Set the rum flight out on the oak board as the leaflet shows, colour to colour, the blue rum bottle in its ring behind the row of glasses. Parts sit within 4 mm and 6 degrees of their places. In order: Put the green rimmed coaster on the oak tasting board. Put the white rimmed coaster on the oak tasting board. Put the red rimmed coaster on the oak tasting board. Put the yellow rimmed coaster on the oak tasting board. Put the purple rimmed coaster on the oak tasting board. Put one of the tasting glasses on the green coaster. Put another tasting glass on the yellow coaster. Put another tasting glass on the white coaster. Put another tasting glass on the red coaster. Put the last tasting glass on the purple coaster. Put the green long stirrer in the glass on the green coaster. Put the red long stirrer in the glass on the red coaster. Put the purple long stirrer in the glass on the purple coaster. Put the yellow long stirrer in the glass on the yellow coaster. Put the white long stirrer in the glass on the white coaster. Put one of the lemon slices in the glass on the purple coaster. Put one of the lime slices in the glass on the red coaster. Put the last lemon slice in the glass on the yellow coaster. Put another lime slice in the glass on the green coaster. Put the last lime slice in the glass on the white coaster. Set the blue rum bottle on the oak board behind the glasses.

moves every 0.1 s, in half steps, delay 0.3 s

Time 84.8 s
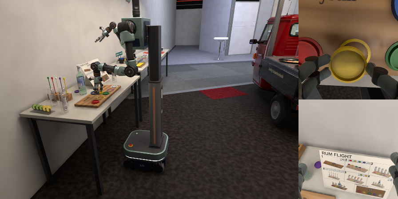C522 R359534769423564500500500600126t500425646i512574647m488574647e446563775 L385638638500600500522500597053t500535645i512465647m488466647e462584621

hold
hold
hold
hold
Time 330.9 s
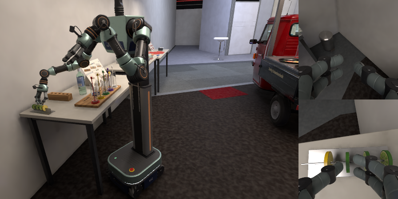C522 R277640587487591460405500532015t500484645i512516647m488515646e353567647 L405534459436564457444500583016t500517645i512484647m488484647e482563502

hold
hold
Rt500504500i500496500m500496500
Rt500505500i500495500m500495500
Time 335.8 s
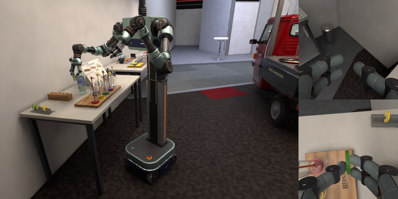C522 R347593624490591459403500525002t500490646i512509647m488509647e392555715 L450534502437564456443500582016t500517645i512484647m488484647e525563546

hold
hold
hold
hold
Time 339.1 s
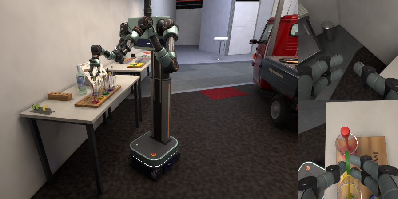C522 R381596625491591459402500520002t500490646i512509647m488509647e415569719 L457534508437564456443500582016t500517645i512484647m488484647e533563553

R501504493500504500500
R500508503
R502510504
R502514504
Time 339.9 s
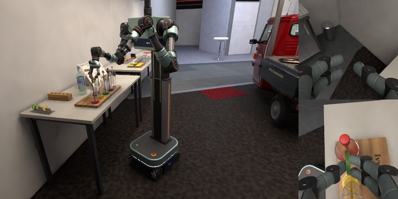C522 R380601621490590459403500524002t500490646i512508647m488509647e421575711 L457534509437564456443500582016t500517645i512484647m488484647e533563553

R502512501
R502508501
R502504501
hold
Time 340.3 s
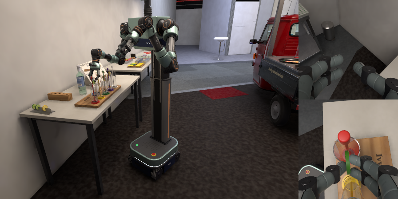C522 R380604620490591459403500524002t500490646i512508647m488509647e424576711 L457534508437564456443500582016t500517645i512484647m488484647e533563553

hold
Rt500505498i500496498m500497499
Rt500502500i500499500m500499500
Rt500499500i500501500m500501500
Rt500498500i500502500m500502500
Rt500497500i500503500m500503500
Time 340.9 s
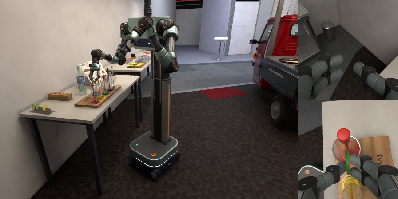C522 R380605620490590459403500524002t500490646i512509647m488510647e424576711 L457534508437564456443500582016t500517645i512484647m488484647e533563553

Rt500496500i500504500m500505500
Rt500495500i500506500
hold
hold
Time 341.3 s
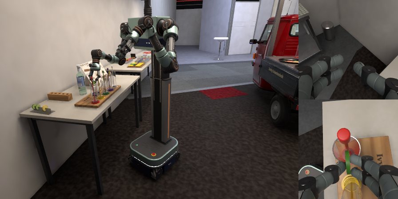C522 R380605620490590459403500524007t500487646i512511647m488512647e424576711 L457534508437564456443500582016t500517645i512484647m488484647e533563553

hold
hold
hold
R502484507
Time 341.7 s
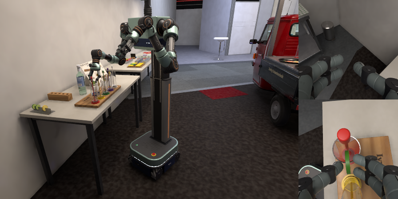C522 R380605620490590459403500524016t500483646i512516647m488516647e424576711 L457534508437564456443500582016t500517645i512484647m488484647e533563553

R503468510i500499500
R500456513
R494448518
R477442523500504500500
R459442526501508498500
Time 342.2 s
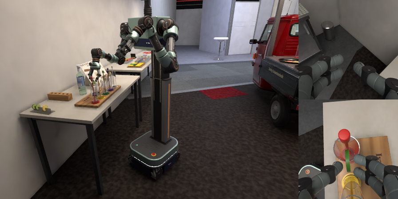C522 R381601622490590459403500524016t500483646i512516647m488516647e420573713 L457534508437564456443500582016t500517645i512484647m488484647e533563553

R449454526501508498500
R448468521500508500500
R459478516499506502500
R473484512499504502500
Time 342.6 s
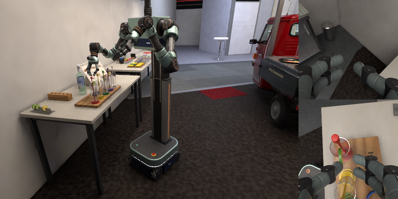C522 R374589626489591460404500528016t500483646i512516647m488516647e404559722 L457534508437564456443500582016t500517645i512484647m488484647e533563553

R489492507
hold
R502498501
hold
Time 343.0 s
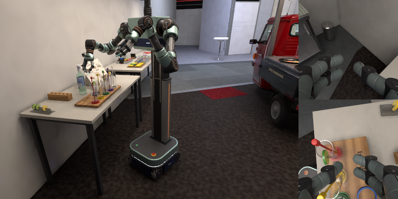C522 R366585629487591460405500532016t500483646i512516647m488516647e398550726 L457534508437564456443500582016t500517645i512484647m488484647e533563553

hold
B507496506
B519490516
B532484526
B543480534
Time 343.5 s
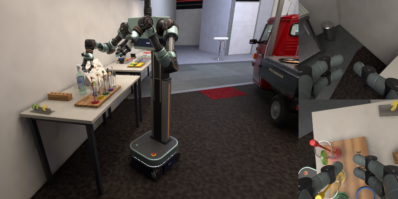C522 R366585629487591460405500532016t500483646i512516647m488516647e396551725 L457534508437564456443500582016t500517645i512484647m488484647e532563553

B550477539
B553475542
B553475543
B547478539
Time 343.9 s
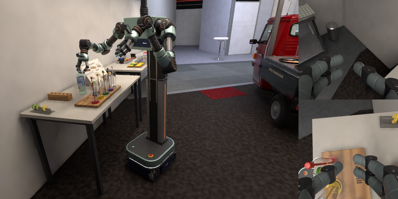C522 R354584611490590459403500523016t500483646i512516647m488516647e374551707 L456534499441564451436500577016t500517645i512484647m488484647e525563548

B539481532
B528486524
B515493513
hold
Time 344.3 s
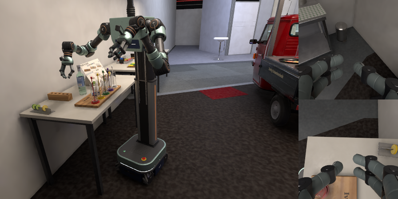C522 R337585581496591458401501511016t500483646i512516647m488516647e347550682 L452534482448565444427500568016t500517645i512484647m488484647e517563542

hold
hold
hold
hold
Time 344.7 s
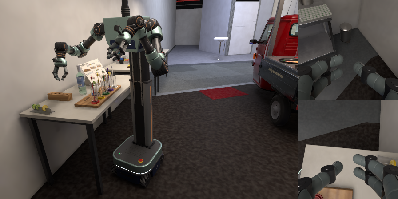C522 R335585574497591458400500508016t500483646i512516647m488516647e343550677 L453534479450564442425500566016t500517645i512484647m488484647e517563540

hold
hold
hold
hold
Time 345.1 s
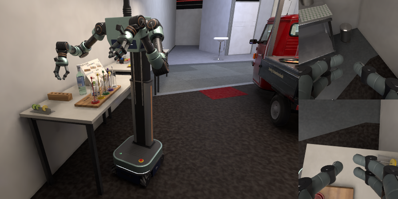C522 R335585574497591458400500508016t500483646i512516647m488516647e343551676 L453534479450564442425500566016t500517645i512484647m488484647e516563541

hold
R489508504500502500500
R472518506500506500500
R455530513500508500500
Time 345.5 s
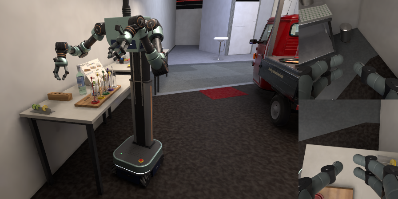C522 R335585574497591458400500508016t500483646i512516647m488516647e343550676 L453534479450564442425500566016t500517645i512484647m488484647e516563541

R441540517500510500500
R428548520499512502500
R420556521499514502500
R420558518500514500500
